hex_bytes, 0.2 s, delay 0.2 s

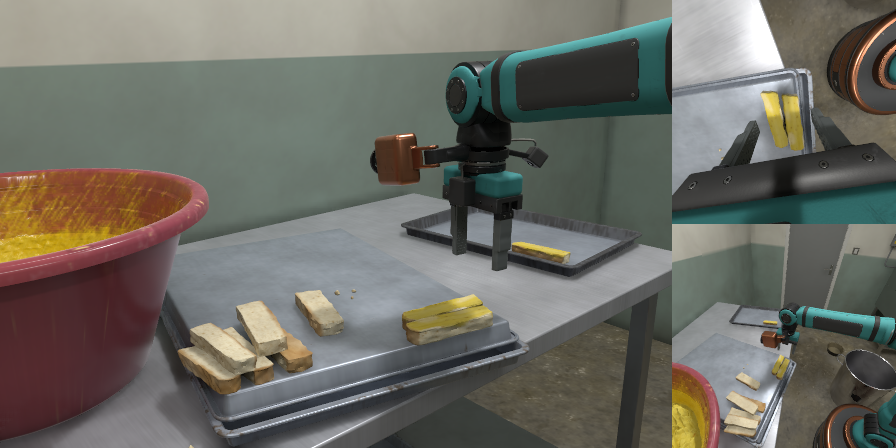R 196 282 821, 0 100 0, 49 0 -87, 72. Camera 442, -1 27 96, 100 3 0

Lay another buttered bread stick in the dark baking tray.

8827A08DA7FF8016DF919
